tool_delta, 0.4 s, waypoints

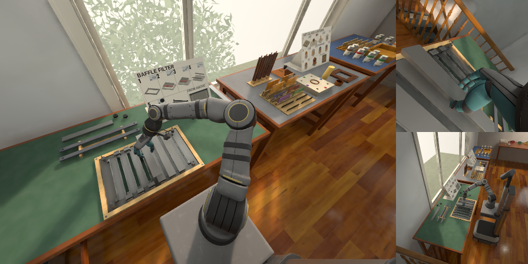R -235 579 368, 1 100 0, -85 1 -52, 30, tips 13 17 104, 18 59 105, 3 60 105. Base. Camera 652, 0 76 65, 100 0 0

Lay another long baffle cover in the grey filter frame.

R507535526499499501485t501510498i500493498m500497499 B500500500
